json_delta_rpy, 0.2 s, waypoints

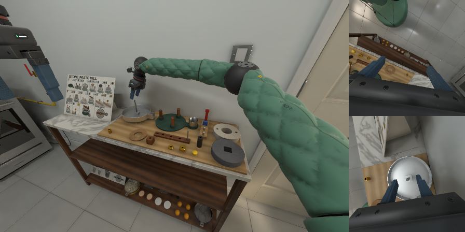R 859 317 168, 10 41 -91, 97 -25 0, 48. L 376 346 354, 0 0 -100, 0 100 0, 110. Camera 150 11 446, 86 5 -51, 6 -100 0

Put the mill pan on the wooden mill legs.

{"right": {"position": {"x": -0.4, "y": 0.3, "z": -7.4}}, "left": {"position": {"x": -0.1, "y": 0.6, "z": -0.2}, "rotation": {"roll": 0.0, "pitch": -0.1, "yaw": 0.0}}}
